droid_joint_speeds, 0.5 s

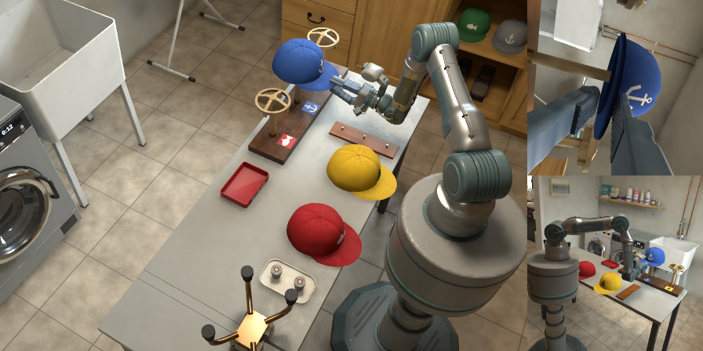R joints 42 71 100 128 90 -82, 644 -286 207, 98 19 10, -10 -3 99, 20. Torso joints 323. Base. Camera -67 892 1422, 40 -45 -80, -75 -66 0

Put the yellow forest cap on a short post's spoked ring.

[0.27, -0.08, 0.32, -0.27, 0.15, -0.20, 0.72, 0.000, 0.000, 0.000, 0.000]
